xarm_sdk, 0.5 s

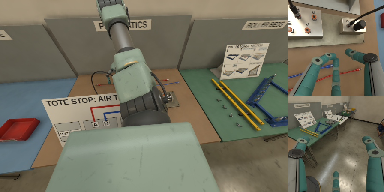R 317 -361 448, 83 43 -35, 28 -87 -40, 142, tips 0 -82 147, 71 41 147, -71 41 147. L -143 633 110, -35 -42 -84, -76 -40 51, 19, tips 0 36 146, 7 -4 147, -7 -4 147. Base. Head 85 49. Camera 27 78 580, 6 65 -76, 100 -9 0
right.set_servo_cartesian([317.1, -361.0, 447.6, -130.6, -57.8, -26.5])
right.set_gripper_position(850)
right.move_thumb(0.0, -81.8, 146.7)
right.move_index(70.7, 40.7, 146.7)
right.move_middle(-70.7, 40.7, 146.7)
left.set_servo_cartesian([-143.3, 632.6, 110.2, 148.5, -10.3, -55.9])
left.set_gripper_position(115)
left.move_thumb(0.0, 35.8, 146.4)
left.move_index(7.3, -4.0, 147.2)
left.move_middle(-7.5, -4.3, 147.2)
base.move(0.0, 0.0, 0.0)
head.move(85.0, 49.1)

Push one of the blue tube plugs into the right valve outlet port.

right.set_servo_cartesian([317.0, -361.0, 447.6, -130.5, -57.8, -26.6])
left.set_servo_cartesian([-140.0, 667.0, 99.0, 160.2, 10.5, -30.6])
left.set_gripper_position(112)
left.move_thumb(0.0, 36.5, 145.7)
left.move_index(6.7, -4.1, 147.0)
left.move_middle(-6.8, -4.4, 146.9)
